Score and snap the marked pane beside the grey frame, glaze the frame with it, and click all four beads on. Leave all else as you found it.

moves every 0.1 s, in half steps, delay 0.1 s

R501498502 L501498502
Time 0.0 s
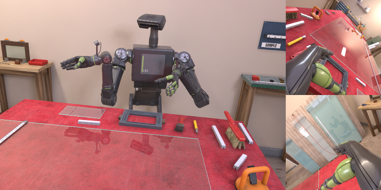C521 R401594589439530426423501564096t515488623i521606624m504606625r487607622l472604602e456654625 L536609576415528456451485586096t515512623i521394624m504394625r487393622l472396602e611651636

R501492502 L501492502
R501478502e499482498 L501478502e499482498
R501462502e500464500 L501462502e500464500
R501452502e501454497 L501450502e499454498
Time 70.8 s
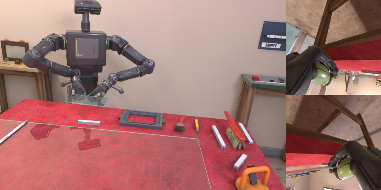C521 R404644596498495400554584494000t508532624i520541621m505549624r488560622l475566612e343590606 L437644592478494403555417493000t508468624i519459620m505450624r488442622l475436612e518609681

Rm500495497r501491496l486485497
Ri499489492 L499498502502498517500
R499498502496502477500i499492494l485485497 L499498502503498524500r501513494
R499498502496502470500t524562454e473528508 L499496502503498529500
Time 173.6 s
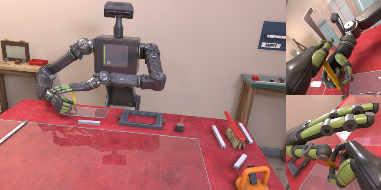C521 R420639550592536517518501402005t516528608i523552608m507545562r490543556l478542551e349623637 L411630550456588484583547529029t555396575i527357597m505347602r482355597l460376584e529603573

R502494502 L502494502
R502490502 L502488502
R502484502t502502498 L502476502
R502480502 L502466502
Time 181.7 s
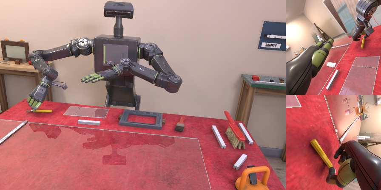C521 R361646553452587491519500402018t517524606i517570608m507544574r490540566l479540559e335596643 L444618567464588470567547557029t555396575i527357597m505347602r482355597l460376584e552607582

R504484504503486494500
Rt500499500
hold
hold
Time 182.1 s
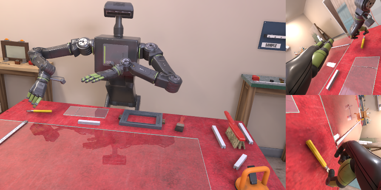C521 R362643554456589488526500403022t516521607i516573608m507544574r490540566l478539560e334594645 L444618567464588469567547557029t555396575i527357597m505347602r482355597l460376584e552607582

R502506502500506500500
R498516502498514500500
R496528504498518500500
R495536506500520500500
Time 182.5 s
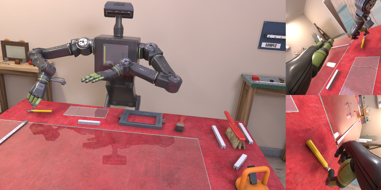C521 R361646554456589491520500402023t516521607i516573608m507544574r490540566l478539560e335597644 L444618567464588469567547557029t555396575i527357597m505347602r482355597l460376584e552607582

R498532504500514500500
R500526502
R502516502
R502510502
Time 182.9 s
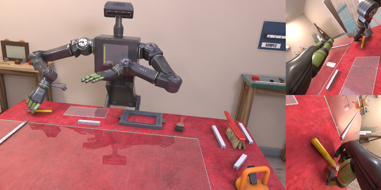C521 R360653554455589494512500401022t516521607i516573608m507544574r490540566l478539560e336600643 L444618567464588470567547557029t555396575i527357597m505347602r482355597l460376584e552607582

R504508502
R504508502502500500500i500501500
hold
hold
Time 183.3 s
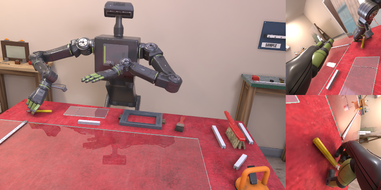C521 R360653554455589494511499401022t516521606i517573607m507544574r490540566l478539560e336600643 L444618567464588469567547557029t555396575i527357597m505347602r482355597l460376584e552607582

R504504502502500500500t501505501i500496501
hold
R506502501
R506502503i500495501
Rt501501500
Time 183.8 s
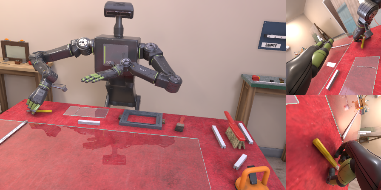C521 R361653554455589494511499401016t516525607i517569607m507544574r490540566l478539560e336600642 L444618567464588469567547557029t555396575i527357597m505347602r482355597l460376584e552607582

Rt501497500i501495501
Ri501495500
Ri501495500
Rt500498500i500495500
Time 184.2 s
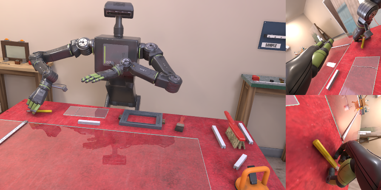C521 R361653554455589494511499401015t517524607i518564607m507544574r490540566l478539560e336600642 L444618567464588469567547557029t555396575i527357597m505347602r482355597l460376584e552607582

R502502504i500495501
Ri500496501
Ri500496501
Ri500495500
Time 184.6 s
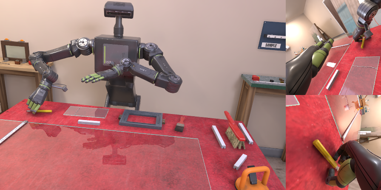C521 R361653554455589494511499401014t517522607i518559608m507544574r490540566l478539560e336600642 L444618567464588469567547557029t555396575i527357597m505347602r482355597l460376584e552607582

Ri501495500
Ri501495501
Ri500496501
Rt500502500i500499500
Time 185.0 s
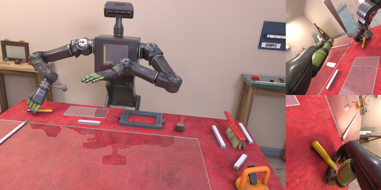C521 R361653554455589494511499401011t517522607i519553607m507544574r490540566l478539560e336600642 L444618567464588469567547557029t555396575i527357597m505347602r482355597l460376584e552607582

Rt501508498i501496497m500500498r500500498l500500498
Rt501512496i502493495m500500497r500500497l501500497
Rt501511496i501492495m500500497r500500497
Rt500509497i500490496m500500497r500500497l501501497
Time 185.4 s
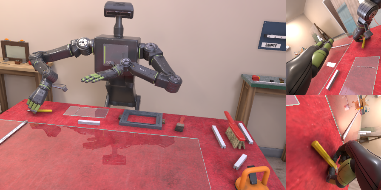C521 R361652554455589494511499401004t518529606i522553606m507544572r490540564l479539557e336600642 L444618567464588469567547557029t555396575i527357597m505347602r482355597l460376584e552607582

R504506504502500500500m500500497r500500497
Rt502505496i497489494m500500497r500500497l501501498
Rm500500497r500500497l500500498
hold
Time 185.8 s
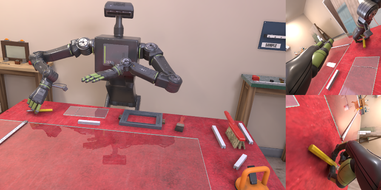C521 R361652554455589494511499401003t517532607i520555609m507544568r490540560l479540555e336600642 L445618567464588469567547557029t555396575i527357597m505347602r482355597l460376584e552607582

Rm500500497r500501497l500500498
hold
R500500500m500500497l500501498
R500494500
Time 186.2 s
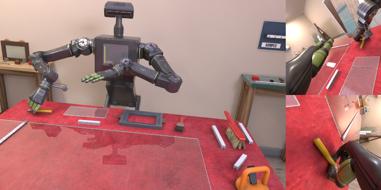C521 R361652554455589495511500401003t518531607i519555608m507544565r490541557l479540552e336600642 L445618567464588469567547557029t555396575i527357597m505347602r482355597l460376584e552607582

R500474502t500505496m500501498r500501499l500501499
R502450502500500498500t499503496i502488493l500501499
R518432506499502488500t499500498i502491495r499501499
R533426509501502474500t499499498i501492496r499501499
